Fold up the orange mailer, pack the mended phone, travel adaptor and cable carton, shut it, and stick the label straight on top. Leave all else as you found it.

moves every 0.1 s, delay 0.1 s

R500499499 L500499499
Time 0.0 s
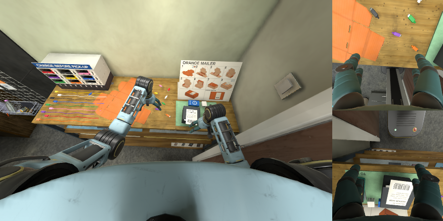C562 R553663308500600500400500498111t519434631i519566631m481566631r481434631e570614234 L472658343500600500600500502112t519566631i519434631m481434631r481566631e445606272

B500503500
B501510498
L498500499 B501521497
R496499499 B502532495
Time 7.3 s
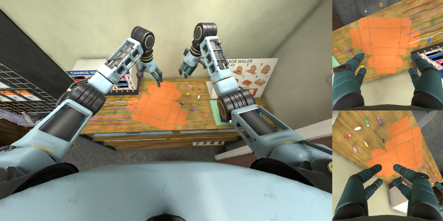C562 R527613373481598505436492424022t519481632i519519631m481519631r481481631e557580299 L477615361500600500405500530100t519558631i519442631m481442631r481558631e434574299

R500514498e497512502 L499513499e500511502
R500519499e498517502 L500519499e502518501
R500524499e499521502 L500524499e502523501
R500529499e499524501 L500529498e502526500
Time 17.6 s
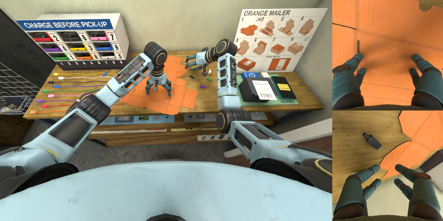C562 R534612389449572547414454476030t519477631i519523631m481523631r481477631e559594290 L489621347500600500400500508102t518559631i519441631m481441631r481559631e435583295

hold
Li500503501m500500501
L500502498
R498500497 L499495500t500487500i500513500m500513500r500488500
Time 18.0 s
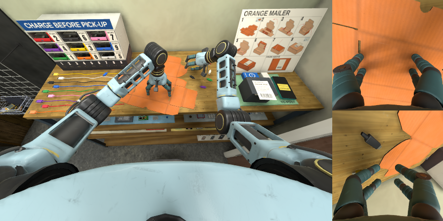C562 R534612389449571548414454478030t519477631i519523631m481523631r481477631e559594289 L489620346500600500400500507101t519558631i519441631m481441631r481559631e435583295

R495500495 L498484502t500488500i500512500m500512500e497488507
R492500492500502499500 L494477512503502497500t500489500i500511500m500511500r500489500e490482510
R489500490499504498500 L487479526508505494500t500489500i500511500m500511500r500489500
R487500488499507497500 L480487539511507490500t500495500i500510500m500510500r500490500
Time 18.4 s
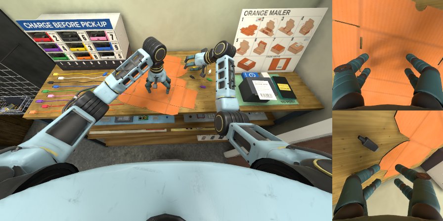C562 R532612388450572548414454479030t519477631i519523631m481523631r481477631e558595288 L488616349501600502400501508076t519545631i519453631m481453631r481547631e434580296

R485500488498508497500 L477493545513508488500t500495500i500504500m500504500r500496500
R485501488498509497500 L476496547514509488500i500504500m500504500r500496500
R486501489498509497500 L475498548515509488500t500491499i500512499m500512499r500488499
R486501489499508497500 L475498548515509488500t500499500i500502500m500502500r500497500
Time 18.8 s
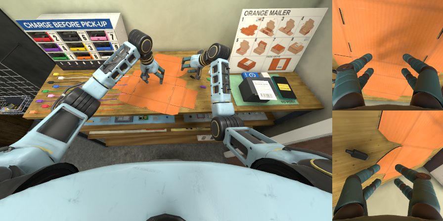C562 R528613384457575551410457488030t519477631i519523631m481523631r481477631e555598285 L481613364515598515403512519062t519539631i519461631m481460631r481540631e428577297

R486500489499508497500 L475498547515509488500
R486500488498508496500 L474499547515508488500
R487500488498509496500 L474500547515508488500m500498500
R487501489498508497500 L476500543515508489500
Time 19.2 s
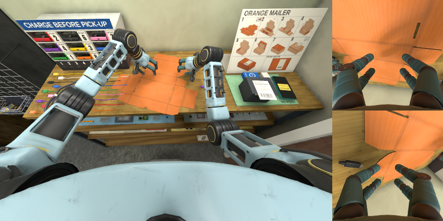C562 R523613381466577554408461498030t519477631i519523631m481523631r481477631e552601282 L473613381531591528408522531059t519538631i519463631m481462631r481537631e424576297

R490500491499507498500 L480499536513507490500r500501500
R492503493499505498500 L487503525509504493500
R493510496 L495510513505502496500
R492512498 L504512502
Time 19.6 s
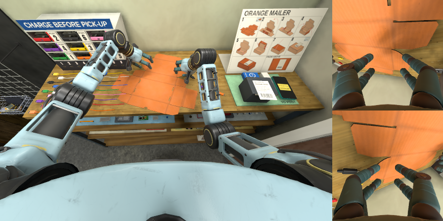C562 R520614378472579555407463505030t519477631i519523631m481523631r481477631e549602279 L467613392543583536413527541060t519538631i519462631m481462631r481538631e426573298

R489509500 L511509494
R489504499 L513504490
R493502497500498501500 L513502489501499500500
R499502497500497501500 L511502489500498500500t500499500
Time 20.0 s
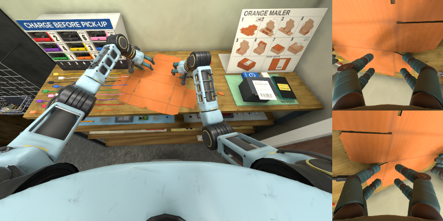C562 R517616378473579555407464506029t518477631i519523631m481523631r481477631e547602279 L470616392543582537413527542060t519539631i519462631m481462631r481538631e426575298

R506502496500496501500 L511502489500496500500
R509501495500496500500 L510502487499495500500
R510501494500494500500t501497501 L508502484499494500500
R508501494500493500500 L506502482499493499500
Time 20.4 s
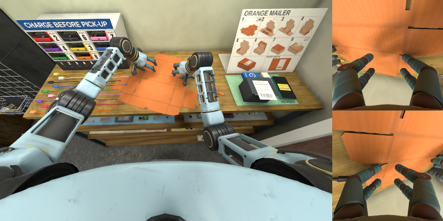C562 R518616377470579554407464502027t518479630i519523631m481523631r481477631e549603278 L474616388541582539411526538060t518538631i519462631m481462631r481538631e425578295

R506501494500493500500t501496501 L504502481500493499500
R505501494500493500500t501495501 L502502481500493499500
R504501494500492500500 L502502481499493499500
R504501494500492500500t500494501 L501502481499493499500t501500500
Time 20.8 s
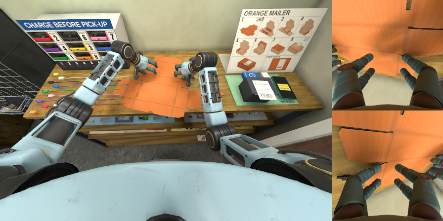C562 R520616376466579552407464494028t519479631i519523631m481523631r481477631e551603278 L475616383538582543409526531059t518537631i519462631m481462631r481538631e421583292

R504501494500493500500e502500499 L502501482499493499500
R503501495500494500500t500494501 L502501485499494500500
R503501496 L502501488499495500500t501501500
R502502497500497500500t501494501 L501502491
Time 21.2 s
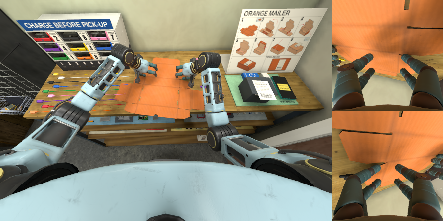C562 R521616374462579549408464487029t518478631i519523631m481523631r481477631e552604278 L475616378535582545407526524059t519537631i519462631m481462631r481538631e417586289

hold
hold
Rt501494502 Lt501502501
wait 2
R502502499 L503502497
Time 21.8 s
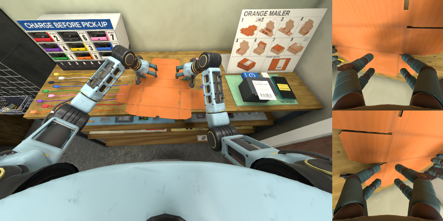C562 R521616374461578548408464485030t518477631i519523631m481523631r481477631e553604278 L475616376534582546406526522059t519537631i519462631m481462631r481538631e417586288

L506502495t500503500
L507502494
R502501499 L506501495t500495500i500506500m500506500r500494500
R502495499 L503495497t500488500i500512500m500512500r500488500
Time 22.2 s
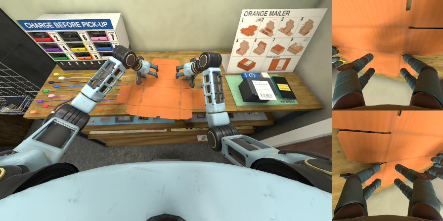C562 R521616374461579548408464485030t519477631i519523631m481523631r481477631e553604278 L476616375534582546406526522062t518540631i519462631m481462631r481538631e417587288

R503488500 L500488501i500512500m500512500r500488500
R506487506500499502500 L493486508502500498500t500488500i500507500m500510500r500493500
R511490512501498503500t500501499 L486490515504501497500t500494499i500510498m500510498r500490498
R516495519502497505500t499504499 L479496523505502495500t500496500i500504500m500504500r500496500
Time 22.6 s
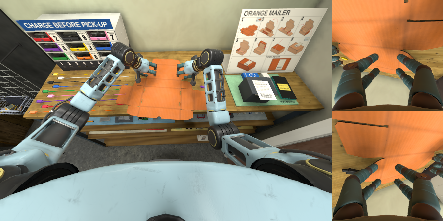C562 R522613374460578548408463485035t519472633i519523631m481523631r481477631e553603279 L475613376535582546406527522036t518526631i519473631m481474631r481526631e416586288

R520497524502497506500t499504499 L475499528506503495500t500493498i500512497m500511497r500488497
R521498526502497506500t499503499 L472500531507504494500t500499500i500500501m500500501r500500501
R522498526503497506500 L472500531507504494500m500498500
R519498523503497505500t500501500 L475499527507503495500m500495501r500505501
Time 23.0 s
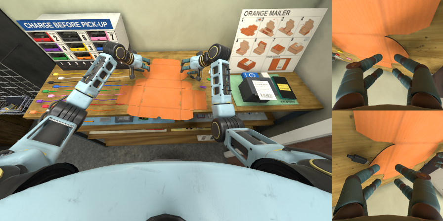C562 R528613383454575548412457481031t518476631i519523631m481523631r481477631e556599284 L467612386541576550409531528025t518521630i519481630m481481630r481519630e415584288

R515498518502498504500 L481499521505502496500i500497500
R510498511 L488499512
R505499504501500501500 L495499505502500499500
L498499501
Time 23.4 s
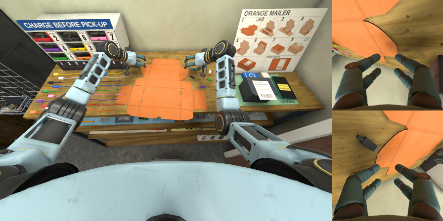C562 R533612389449572548414454478030t518477631i519523631m481523631r481477631e559595288 L461612393546572552412534532030t518523631i519477631m481477631r481523631e416582290

hold
hold
hold
R501508499 L502508500
R501515499 L503515500
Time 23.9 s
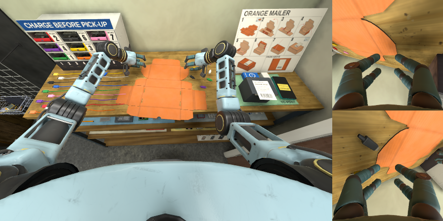C562 R533612389449571548414454478030t518477631i519523631m481523631r481477631e559595288 L461612393546571553411533532030t518523631i519477631m481477631r481523631e416582290

R501515498 L504515500
R499509499 L504508500
R495502499 L507502499
R490502499 L510501498
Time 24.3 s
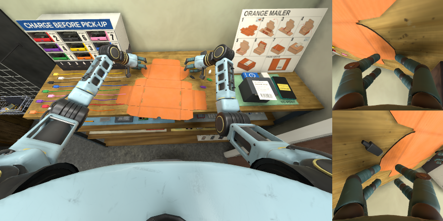C562 R533616389449571548414454478029t518478631i519523631m481523631r481477631e559596288 L462616394546571553411533532030t518523631i519477631m481477631r481523631e418583290

R490501500 L510501499
R492501500t501498500 L507500499
R494499500 L506498499t501500500
R494497501 L505496499t501498500
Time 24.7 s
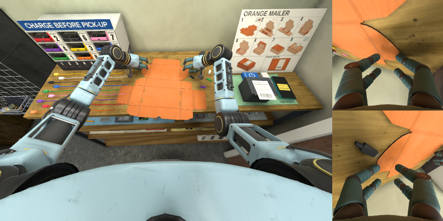C561 R531616389450572548414454478031t518476631i519523631m481523631r481477631e558595288 L464616394545571553411533532032t518525631i519477631m481477631r481523631e419583291

R494492501 L505491500
R494487500 L505486499t501495500
R493484499500502498500t500505500 L507483498500499501500t500493499
R491483499500504494500t500508499 L508482497501498503500t500491499
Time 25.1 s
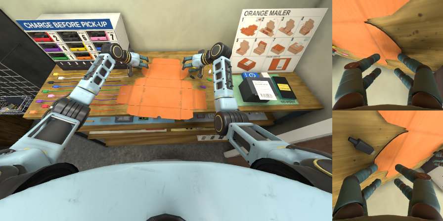C562 R530614389450572548414455478036t519471632i519523631m481523631r481477631e558595288 L465614394545572553411533532036t519529632i519477631m481477631r481523631e419582291

R488484500499507490500t500510499 L511484497501496505500t500489498
R485486501499508487500t500512498e485492507 L513486498501495506500t500487498
R483488501499510485500t500514498 L516488499500494507500t499485497
R482489501499510484500t500516497 L516488499500494507500t499483497
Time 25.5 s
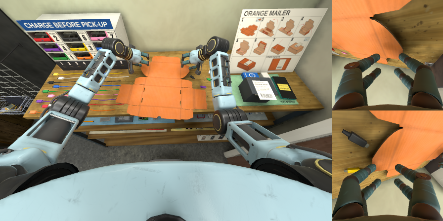C562 R528609389461577550408464484038t519468632i519523631m481523631r481477631e556593290 L467609394539574555408527528038t519531633i519477631m481477631r481523631e419581292

R490491501499508488500t500503499 L510491498500495505500t500498499
R496493500t500496500 L504492498t500505501
R506494499500502498500t500495501 L494494499t500507501
R514495497500500501500 L486495500500501499500
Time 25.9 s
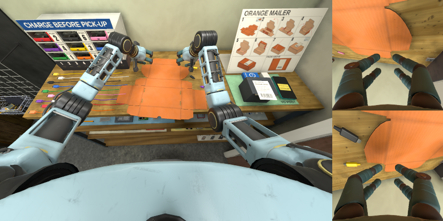C562 R524606390478582552403478493026t519480630i519523631m481523631r481477631e551590292 L471606393531576557405521523026t519519630i519477631m481477631r481523631e421579294

R524501496501496507500 L476502500500505494500
R529511495502492514500t500499500 L472512500499509489500
R526524496502489519500 L476525500500509488500
R520532496502489520500 L484533500500507491500
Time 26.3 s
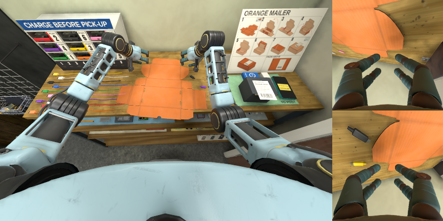C562 R530607389471581552405472490029t519478631i519523631m481523631r481477631e555592291 L464607394537575555407526527030t519523631i519477631m481477631r481523631e418580292

R511527497502492514500 L492528500
hold
hold
hold
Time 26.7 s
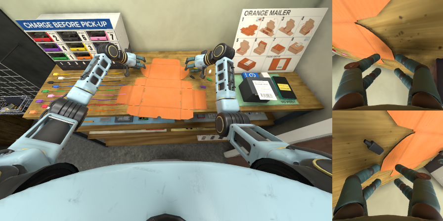C562 R534615388452573549413456480030t519477631i519523631m481523631r481477631e559596287 L460616394546571552412533533030t519523631i519477631m481477631r481523631e417582290

hold
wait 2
L501499499
L502499499
hold
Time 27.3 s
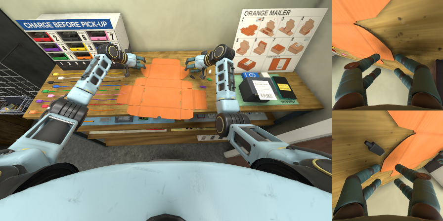C562 R534616389452572549413456480030t519477631i519523631m481523631r481477631e559596287 L460616394546571553412533533030t519523631i519477631m481477631r481523631e417582290

hold
hold
hold
R500492500500499502500 L501491499500501500500
R499487502500498502500 L501486499
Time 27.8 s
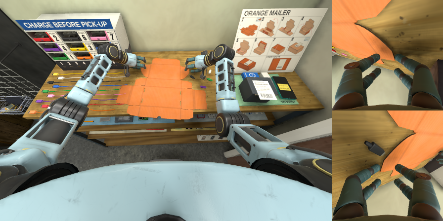C562 R534616389452572549413456480030t519477631i519523631m481523631r481477631e559596287 L461616394546571553412533533030t519523631i519477631m481477631r481523631e417582290

R499494502500498502500 L502492499
R499505501 L502504498
R498510499 L503508498
R496506499 L505506498
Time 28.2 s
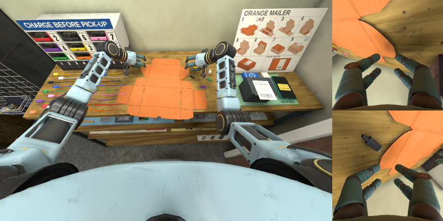C562 R534614389449572548414454478030t519477631i519523631m481523631r481477631e560594289 L461614394547571552412533533030t519523631i519477631m481477631r481523631e417582291

R492501499 L508502498
R490500499 L510500498
R491500500 L509499498
R493499500
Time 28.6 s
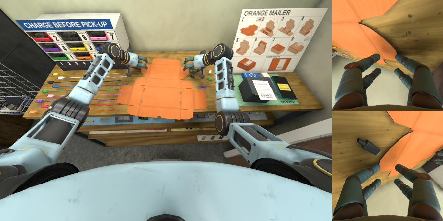C562 R532616389449571548414454478030t519477631i519523631m481523631r481477631e559595288 L463615394547571552412533533031t519524631i519477631m481477631r481523631e419582291

R495498500 L505498499t500498500
R495496500t499502500 L505495499t500496500
R495492500 L505491499
R495488499t499505500 L506488498t500493499
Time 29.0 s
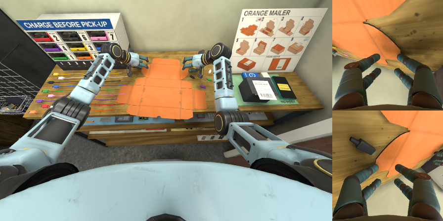C562 R530615390450572548414454478034t519473631i519523631m481523631r481477631e558594289 L464615394546572552412533533035t518528632i519477631m481477631r481523631e419582291

R496489499t500507500 L505490498t500491498
Rt500509499 Lt500490498
R498497499t500511498 Lt500489498
Rt500512498 Lt500488497
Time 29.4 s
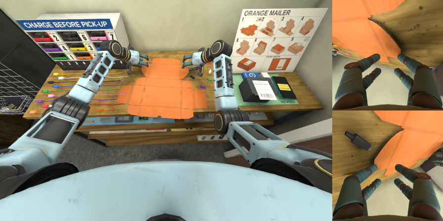C562 R530612390450572548414455478036t518471632i519523631m481523631r481477631e558594289 L465612394546572552411532533036t518528632i519477631m481477631r481523631e419581292

Rt501513497 Lt500487497
Rt501513497 Lt500487497
Rt501514497 L504499498t501486497
hold
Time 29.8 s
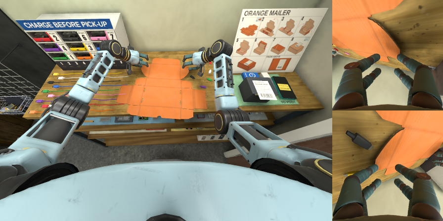C562 R530612390450572548413455478034t518473632i519523631m481523631r481477631e558594289 L465612394546572552411532533034t518527632i519477631m481477631r481523631e419581292

R496499499t500514497 L504498498t501485496
R493495500500502499500t500514497 L506495498500499500500t500485496
R490491500500504495500 L509491498500497502500t500484496
R487489501499507491500t500515496 L512489498500495504500
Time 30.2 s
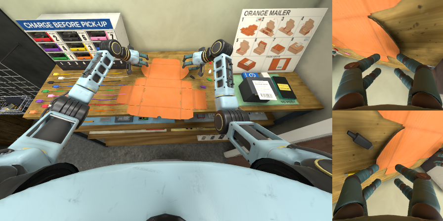C562 R530611390451573548413456478032t519474632i519523631m481523631r481477631e558594289 L465611394545572553411531533033t519526631i519477631m481477631r481523631e419581292

R485489501499508488500e485493505 L513489498500495505500t500484496
R487493501499507491500 L512493498500496503500
L508498499500498501500
L506501499t501488497
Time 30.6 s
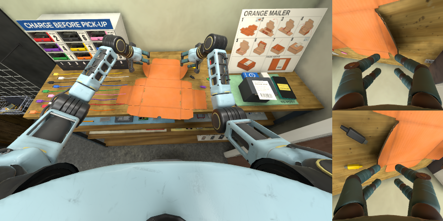C562 R527608391465579551406468486028t518478631i519523631m481523631r481477631e555592291 L467607394537575555407525528029t518521630i519477631m481477631r481523631e419580293

Lt501490498
Rt501508498 Lt501492498
Rt501507499
Rt501506499 Lt502494499
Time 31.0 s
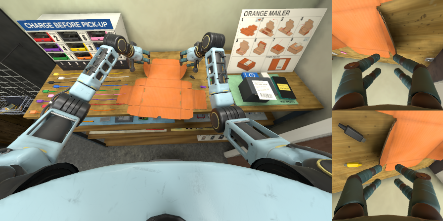C562 R527607391467579552406469487026t518481630i519523631m481523631r481477631e554592292 L467607395536575556407524528026t518519630i519477631m481477631r481523631e420580294

R492501499499503497500t501505499 L508501498499498501500
R488499501499506491500t501505499 L512498498500496504500t502495499
R487497501499507491500 L512497498500496504500t502495499
Rt502505499 Lt501495499
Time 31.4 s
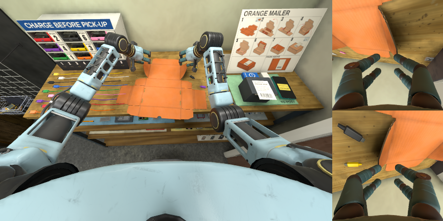C562 R526607391472581552404474490027t518479630i519523631m481523631r481477631e553591292 L469606394533575557406522526028t518520631i519477631m481477631r481523631e420579294

R495500500t502505500 L505500499t501495499
Rt501504500 Lt501496499
R498502499500500501500t501504500
Lt501497499
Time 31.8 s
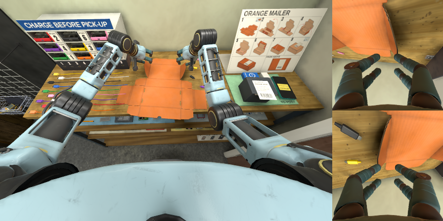C562 R524606391479582553402479494028t519479631i519523631m481523631r481477631e551589293 L470605394530576557405519524028t519521631i519477631m481477631r481523631e422578295

Rt501504499
hold
R501501499 L499501499t501497499
R507499498t500504499 L493498499
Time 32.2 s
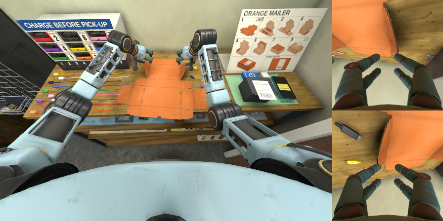C562 R524606391479582553402479494029t519478631i519523631m481523631r481477631e551589293 L470605394530576557405519524029t519522631i519477631m481477631r481523631e422578295

R516499497500499504500 L484499500499501497500t500497499
R525505495500495510500t499501499 L474505500499506491500t499500500
R529515494501491516500t499497500 L472515500499508488500t499503501
R525527495502488519500t499496500 L479529500500506492500t499504501
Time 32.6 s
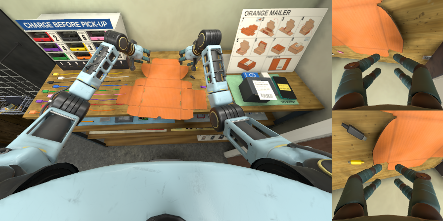C562 R528606390475581552404475492026t519481630i519523631m481523631r481477631e554591292 L466605394534576556406523526027t519519630i519477631m481477631r481523631e419579293

R517532497502489518500t500497501 L489533500500501498500
R509523498502493512500 L496525500
R504511498 L499512499
R501503498501499502500
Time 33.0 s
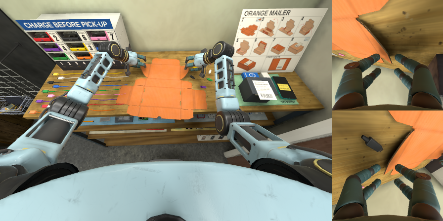C562 R534615389453573549412457480030t519477631i519523631m481523631r481477631e559595288 L461615395541574554409529530030t518523631i519477631m481477631r481523631e418582291

R500500498
hold
hold
hold
L500483498
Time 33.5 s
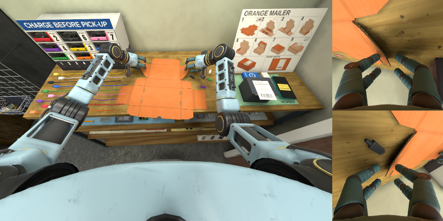C562 R534616389451572549413455479029t519477631i519523631m481523631r481477631e560595288 L461616395541574554409529529030t518523631i519477631m481477631r481523631e418582291

Rt500499500 L503469498
L521466497
L542476495
L557499494
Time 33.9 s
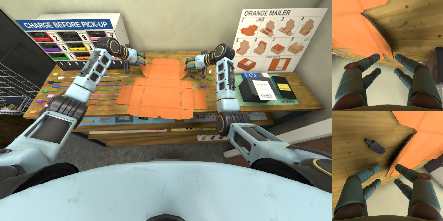C562 R534616389451572549413455479030t519477631i519523631m481523631r481477631e560595288 L462609394540574554409529529030t518523631i519477631m481477631r481523631e418580292

L557519495
L543530496
R498499499 L526530496501500500500
R492497499500499501500 L511521497
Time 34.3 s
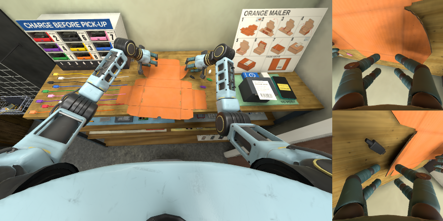C562 R534616389451572549413455479030t519477631i519523631m481523631r481477631e559595288 L480612393540574554409529529030t518523631i519477631m481477631r481523631e426581294

R485495500500498502500
R485491500
R488490501
R490487501
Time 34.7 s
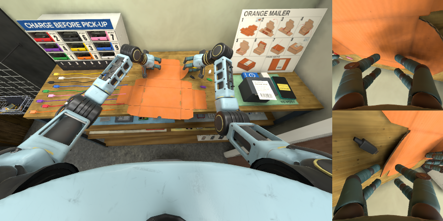C562 R531614390449571548414454478030t519477631i519523631m481523631r481477631e558595289 L483616393540573555409528530029t517522630i519477631m481477631r481523631e428583294

R488484501 Lt502502501
R485484501t500501500
R483486501
R481490501 Lt502502501
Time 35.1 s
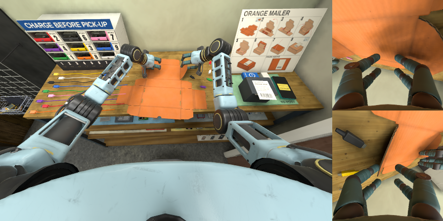C562 R527610390449571548414454478031t519476631i519523631m481523631r481477631e557593290 L483616393540573555409527530029t518522630i519477631m481477631r481523631e428583294

R480493501t500502499
R477497502 Lt503503502
R475500502t500503499
R475505501
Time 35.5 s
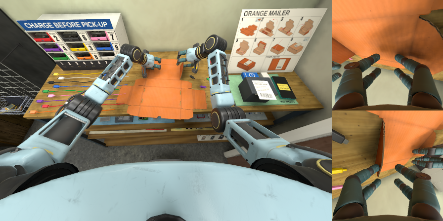C561 R520607391449571548414454478031t519476631i519523631m481523631r481477631e554592292 L482616394540573555409527530030t518522631i519477631m481477631r481523631e428583294

R477509501t500502500e486498500
R479513501
R481515501 L500503499
R486516501 L493487499
